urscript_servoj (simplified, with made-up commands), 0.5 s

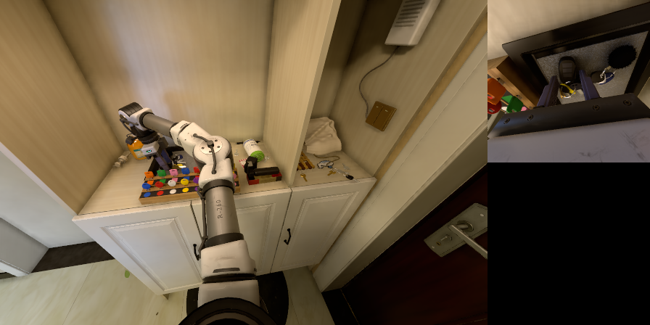R joints 8 103 -94 57 -85 103 -39, 853 187 31, 0 -21 -98, 100 -4 1, 41. Torso joints 689. Base. Head -12 38. Camera 254 -18 459, 77 -17 -61, -21 -98 0
servoj([0.1447, 1.8048, -1.6379, 1.0030, -1.4789, 1.7976, -0.6882])
rq_move(161)
set_torso([0.689])
set_base([0.000, 0.000, 0.0000])
set_head([-0.2116, 0.6621])

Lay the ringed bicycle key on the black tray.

servoj([0.2631, 1.8859, -1.5693, 1.1269, -1.4067, 1.8600, -0.6007])
set_head([-0.2128, 0.6619])
